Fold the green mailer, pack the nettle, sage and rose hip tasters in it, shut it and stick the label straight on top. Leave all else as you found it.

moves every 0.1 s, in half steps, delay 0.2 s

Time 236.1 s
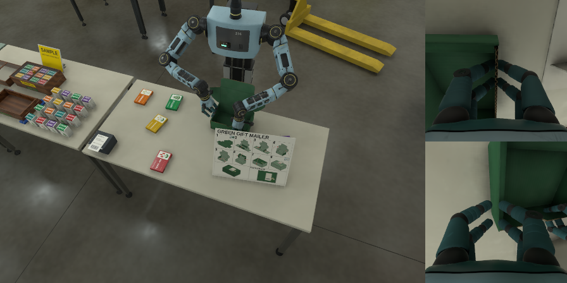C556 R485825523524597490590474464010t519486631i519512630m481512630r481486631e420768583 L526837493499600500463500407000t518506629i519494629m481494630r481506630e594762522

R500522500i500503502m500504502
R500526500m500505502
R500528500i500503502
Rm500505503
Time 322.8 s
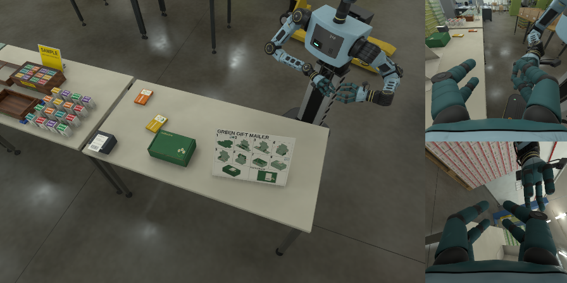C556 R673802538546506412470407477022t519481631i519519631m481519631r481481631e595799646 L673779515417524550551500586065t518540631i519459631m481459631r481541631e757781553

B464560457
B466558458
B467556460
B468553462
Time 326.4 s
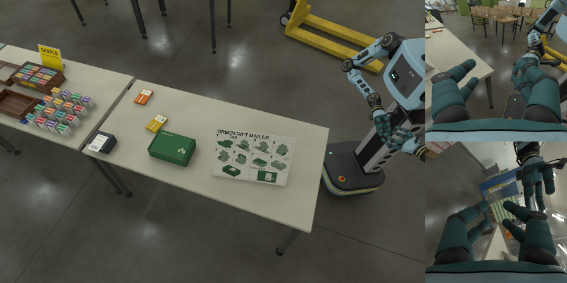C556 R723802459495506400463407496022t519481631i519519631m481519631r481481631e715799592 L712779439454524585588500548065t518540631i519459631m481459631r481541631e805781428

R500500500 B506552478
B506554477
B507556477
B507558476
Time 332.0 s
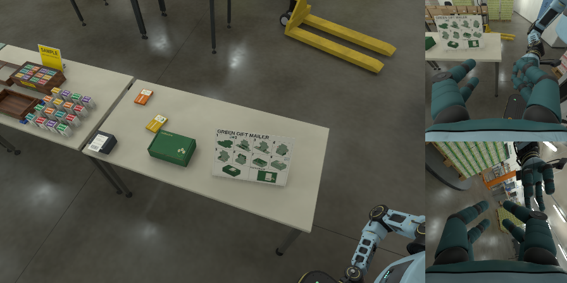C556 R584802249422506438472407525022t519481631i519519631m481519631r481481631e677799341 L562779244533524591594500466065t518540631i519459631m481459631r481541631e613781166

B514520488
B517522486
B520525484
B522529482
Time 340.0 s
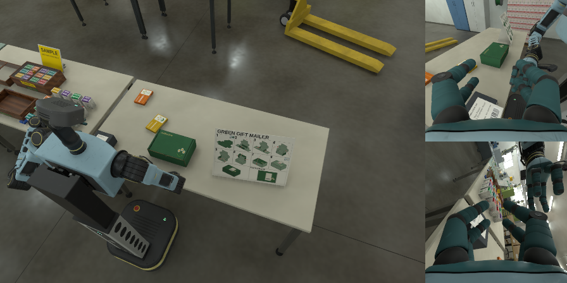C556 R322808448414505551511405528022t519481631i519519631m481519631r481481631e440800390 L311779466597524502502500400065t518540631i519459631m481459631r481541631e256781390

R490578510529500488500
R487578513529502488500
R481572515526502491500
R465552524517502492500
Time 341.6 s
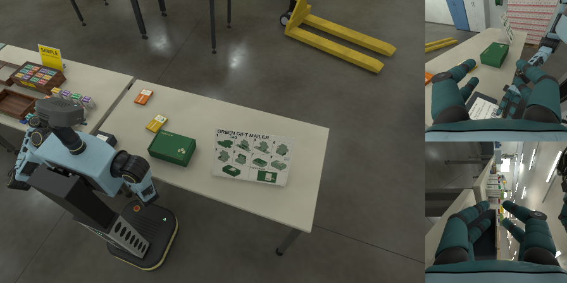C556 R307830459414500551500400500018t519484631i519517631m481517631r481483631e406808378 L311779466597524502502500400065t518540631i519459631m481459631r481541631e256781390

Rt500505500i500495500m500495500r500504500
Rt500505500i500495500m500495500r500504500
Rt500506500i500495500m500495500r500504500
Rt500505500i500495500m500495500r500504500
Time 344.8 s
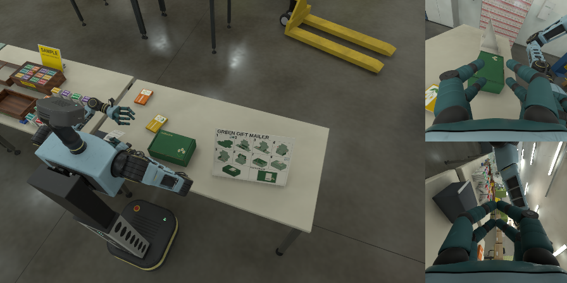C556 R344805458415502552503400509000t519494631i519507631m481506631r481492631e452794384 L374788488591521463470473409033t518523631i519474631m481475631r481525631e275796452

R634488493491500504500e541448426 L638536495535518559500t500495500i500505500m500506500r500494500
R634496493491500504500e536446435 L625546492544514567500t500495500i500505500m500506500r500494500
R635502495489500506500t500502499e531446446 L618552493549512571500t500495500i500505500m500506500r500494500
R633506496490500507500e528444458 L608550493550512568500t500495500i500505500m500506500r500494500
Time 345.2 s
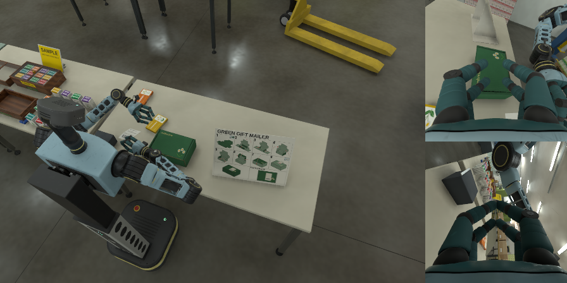C556 R367802457415503552505401514000t519494631i519507630m481506631r481493631e462784371 L400792488575545452461471412021t518517631i519480631m481482631r481518631e300788470

R634506498490500507500e527444469 L573534497536508548500t500495500i500505500m500506500r500494500
R634506498489500506500i500497499e526446478 L536514498522502526500t500495500i500505500m500506500r500494500
R633506496489500506500 Lt500495500i500505500m500506500r500494500
R630506496489500506500 L496498498t500495500i500505500m500505500r500495500
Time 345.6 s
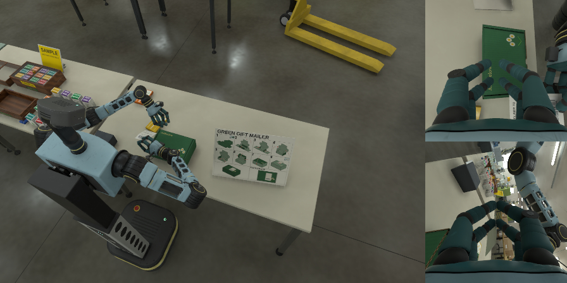C556 R391802456414504551508403521000t519494631i519507630m481506631r481493631e468774362 L419802487547580463463480409009t518511631i519486631m481489632r481511631e324772477

R632506497489500506500 Li500505500
R629506497489500506500 Li500505500m500503499r500497499
R590504496 Li500505500
R546502498497502502500 Lt500493497i500509496m500512495r500488495
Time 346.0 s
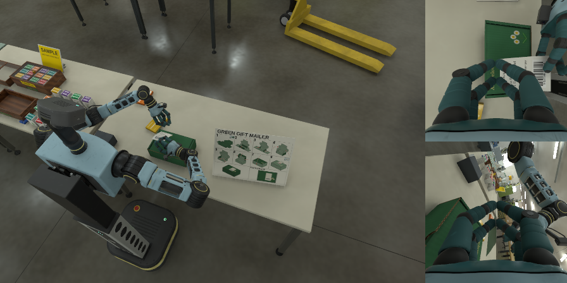C556 R415804456414505551511405529000t519494631i519508631m481506631r481493631e471765360 L420802487544584467464482408000t518505631i519491631m481493632r481507632e326771477

Lt500496498i500504497m500507497r500493497
Li500503498
Li500504498
Lt500496499i500505498m500507497r500493497
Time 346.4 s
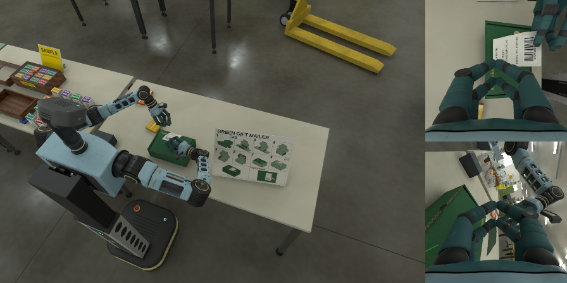C556 R426805455414506551513406532000t519494631i519508631m481506631r481493631e472763361 L420802487543584467464483408000t518505631i519492631m481494632r481506632e326771477

Lt500497499
R496498498 L496498498m500506497
R493498498 L494498499i500504498m500505497r500494497
hold
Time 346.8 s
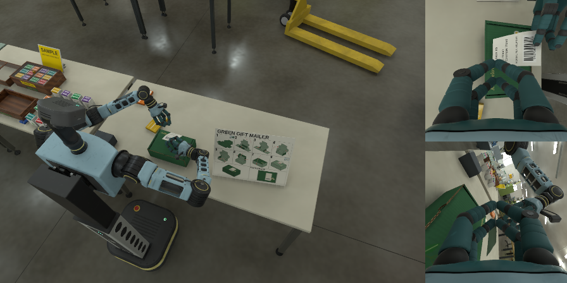C556 R427805455414505551513406532000t519494631i519508631m481506631r481493631e472763361 L420802487544584467464483408000t518504631i519492631m481494632r481506632e326771477

hold
Lm500506497
hold
Lr500495497
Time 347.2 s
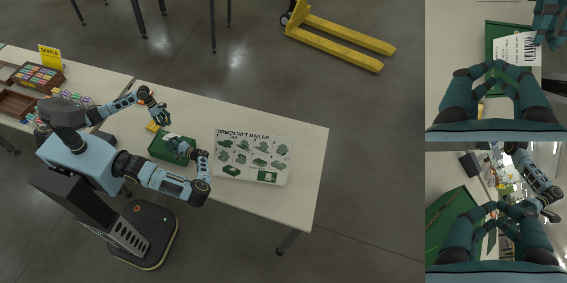C556 R426804455414505551513406532000t519494631i519508631m481506631r481493631e472763360 L420802487544584467464483408000t518504631i519491631m481494631r481506631e326771477

R496506498500498500500 L508504491
R493518500500496500500 L531516478t500498498
R494530502500494500500 L553526467m500505498
R496536501 L564532461500498500500t500498499r500495498
R497538500 L553538464
R498536501 L532546473
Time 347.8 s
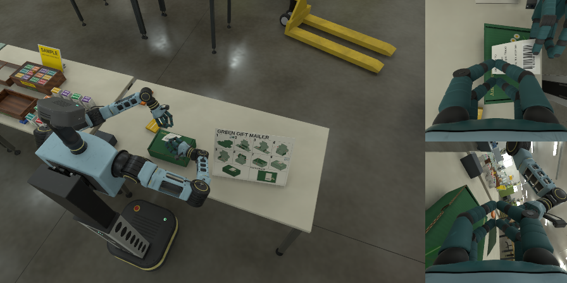C556 R425807456413505550513406532000t519494631i519508631m481506631r481493631e471766362 L424805484543584467464482408000t518504630i519492631m481494631r481506631e330771475

R497530502 L512554483
L501558489m500504498r500496498
L497552490
L497542492
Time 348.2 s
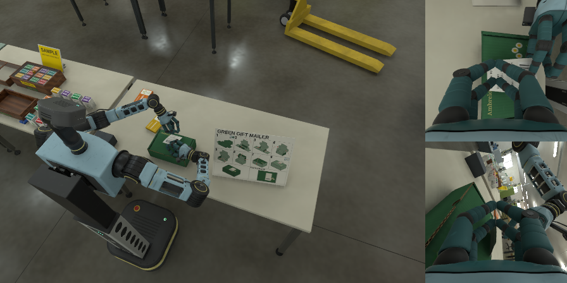C556 R426814456413505549512406532000t519494631i519508631m481506631r481493631e469771364 L432813479543584467465482408000t518505631i519492631m481494631r481506631e336772471

L497532492t500498499
L496524495
L496516495
L495512496
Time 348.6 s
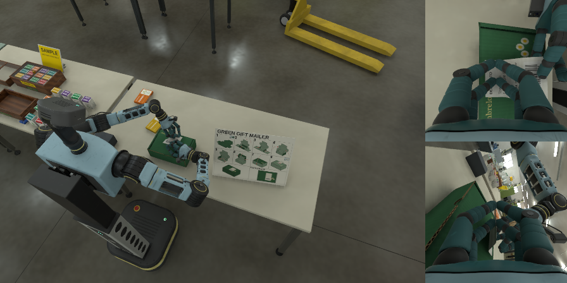C556 R426815456413505549512406532000t519494631i519508631m481506631r481492631e469772364 L432821478544584467465482408000t518505631i519492631m481494631r481507631e336775468

Rt500501499i500498498m500497498r500504498
Rt500495500i500503500m500502500r500499499 L495508496500500500500m500501500
Rt500490500i500508500m500508500r500495500 Lr500495498
Rt500489501i500509501m500509501r500494501
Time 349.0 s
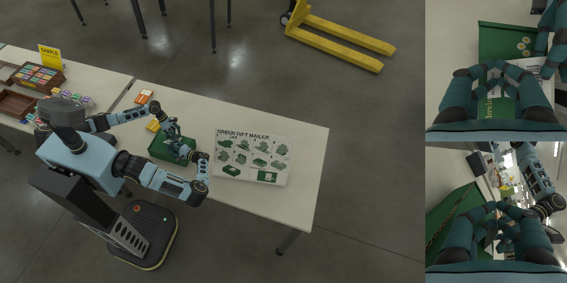C556 R426815456413505549512406532000t519494631i519508630m481506631r481492631e469772364 L432822478544584468465483408000t518505631i519492631m481496629r481508631e336775468

Rt500493501r500494501 Lm500501500
Rr500495500 Li500503499
Rt500500499i500501500r500495500 Lm500501500
Rt500501500 Li500503498m500500499r500496498
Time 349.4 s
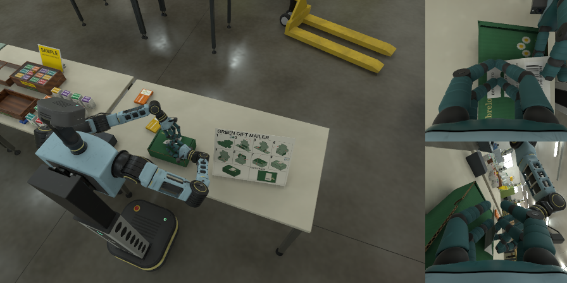C556 R426815456413505549512406532016t519484631i519516631m481513631r481487631e469772364 L432822478544584468465483408000t518505631i519492631m481496629r481508631e336775468

R492498486502500499500t500501500i500499500 Lm500499500
R484496462 Lm500500501
R482492441506500498500 Lm500500501r500496498
R493486432512500496500t500501500i500499500r500502500
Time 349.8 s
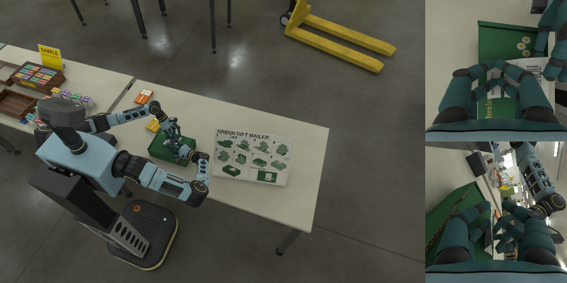C556 R426815456413505549512406532017t519484631i519516631m481515631r481483631e469772363 L432822478544584468465483408000t518505631i519491630m481496628r481508631e336775468

R515482441515500493500
R540478457515500493500r500502500
R558478471514498495500 L498496497503500498500r500496498
R567478476510498497500r500501500 L498476491509500496500
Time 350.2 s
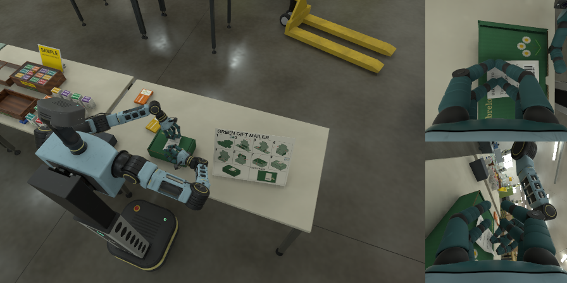C556 R425813445413505550510404527015t519485631i519515631m481515631r481483631e471763357 L432822477544584468465483408000t518504631i519491630m481496628r481508631e336775468

R570480479510498497500 L499464478515500493500t500500499i500502499m500498501r500498498
R571480481510500497500 L494462462518500494500t500507500i500496500m500491501r500506500
R571478481510500497500 L488472449515500493500t500514501i500490501m500484502r500514501
R571478481510500497500 L482482441511500494500t500514501i500489501m500484501r500515501e470518503
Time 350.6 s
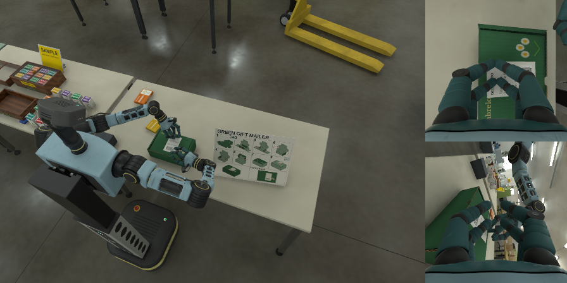C556 R436809440413504550507402520014t519485631i519515631m481515631r481485631e474756357 L432820476546584472464488407000t518505630i519491630m481494629r481508630e334777469

R558484483509500498500 L481498442509500496500m500490501r500510501e473518501
R533490490 L481512446508500497500m500496500r500504500
L487524457t500501500m500500501r500501500
L489532473502500499500m500501500r500499500
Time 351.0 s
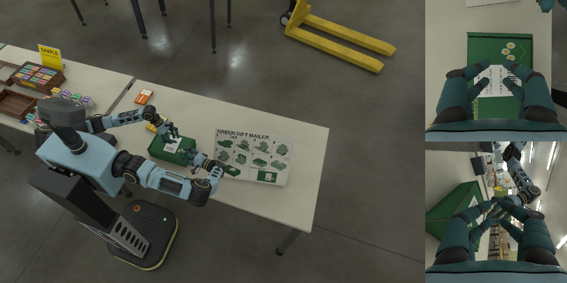C556 R449806437413503550505401514014t519485631i519515631m481515631r481485631e474753357 L430816467549585479465498406021t518519631i519481631m481479631r481521631e328780470

L493534485r500498500
L495528494t500499500i500501500m500501500
L498520497m500501500
Lm500501500r500499500
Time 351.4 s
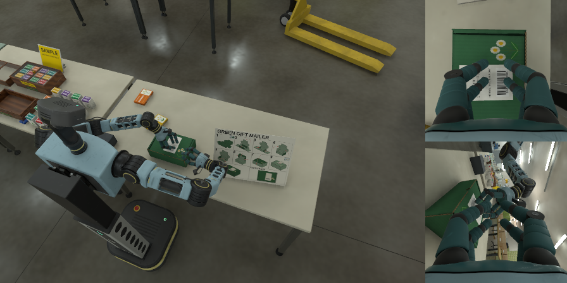C556 R450806437413502550505401513014t519485631i519515631m481515631r481485631e474753357 L429821462550585481465500406024t518520631i519480631m481479631r481521631e325784468

Lm500502500
Lr500499500
Lm500503501
Lm500503501r500499500
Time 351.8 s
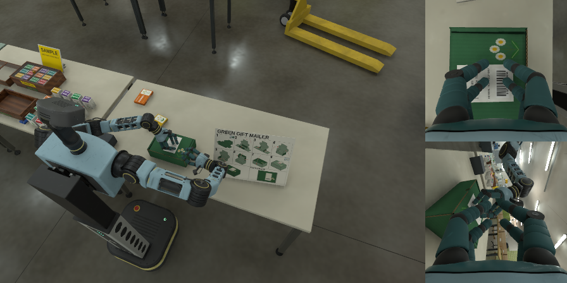C556 R450805437413502550505401513014t519485631i519515631m481515631r481485631e474753357 L429822461550585482465501406022t518519631i519481631m481479630r481520631e325784468

hold
Lm500503501r500499500
Lm500503501
Lm500504501
R499496496t500488500i500512500m500512500r500488500 L495490496
R499490488t500477500i500523500m500523500r500477500 L492454496
R495484481 L479420499t500512500i500488500m500491501r500512500
R493482475 L456406501t500519500i500481500m500480500r500519500
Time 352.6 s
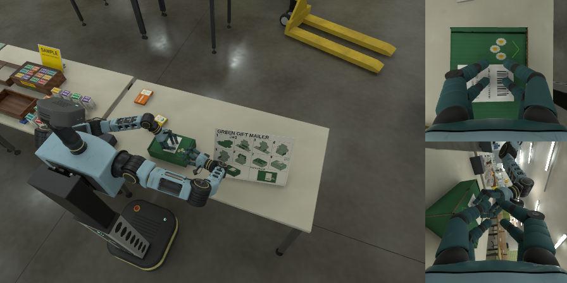C556 R451805436413502550505401513026t519478631i519521631m481520632r481479631e474752357 L428822461549585482465501406022t518519631i519481631m481481632r481519631e325784468

R492480473 L433412501m500481499
R493480475 L417422500
R495482476 L408428502
R495482476m500501500 L406432502e435486527
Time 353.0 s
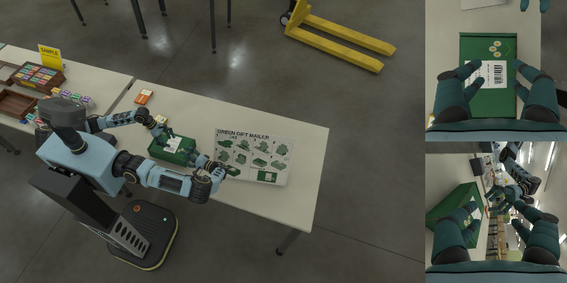C556 R450803433414502550505401513059t519462631i519537631m481537631r481463631e476745358 L423808462550585482465500406053t518535631i519466631m481467632r481534631e321782472

R496482475 L406432502
R493482475 L406434502
R494484479 L421446502500502503500
L453468501
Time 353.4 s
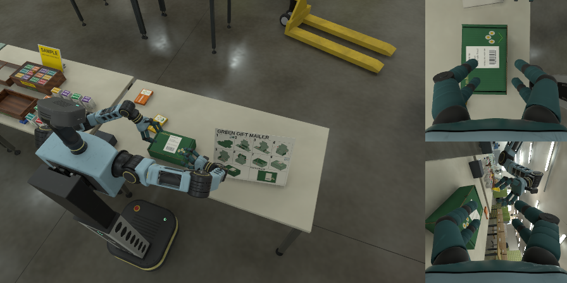C556 R450800429414502550505401513060t519462631i519538631m481538631r481462631e476737360 L407796462550584482465501406059t518538631i519462631m481462631r481538631e309780476

L480486500
L494496499
hold
hold
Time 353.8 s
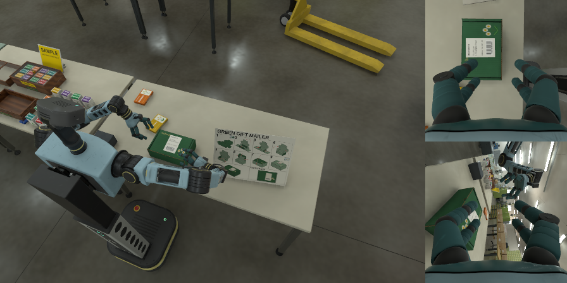C556 R449798427414502550505401513060t519462631i519538631m481538631r481462631e476733361 L397789463550585481465500406060t518538631i519462631m481462631r481538631e303778478

hold
hold
R496498498 L494500499
R496498498
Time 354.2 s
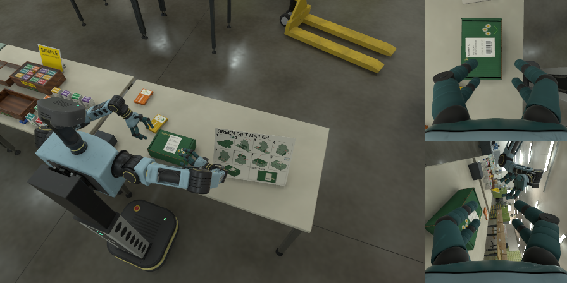C556 R449798427413502550505401513060t519462631i519538631m481538631r481462631e476733361 L397789463549585481464500407060t518538631i519462631m481462631r481538631e303778478

hold
R496498498
hold
hold
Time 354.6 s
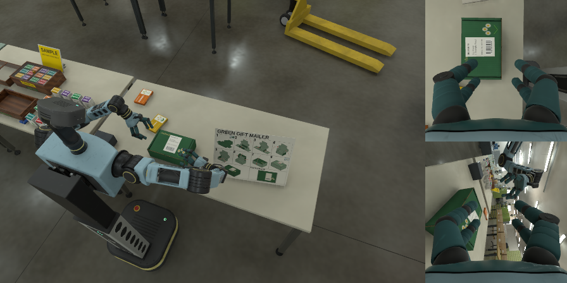C556 R449798427413502550505401513060t519462631i519538631m481538631r481462631e476733361 L397789463549585481464500407060t518538631i519462631m481462631r481538631e302778478

hold
hold
hold
hold
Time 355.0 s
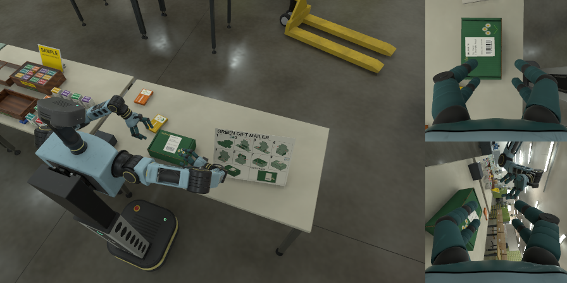C556 R449798427413502550505401513060t519462631i519538631m481538631r481462631e476733361 L397789463549585481464500407060t518538631i519462631m481462631r481538631e302778478

done
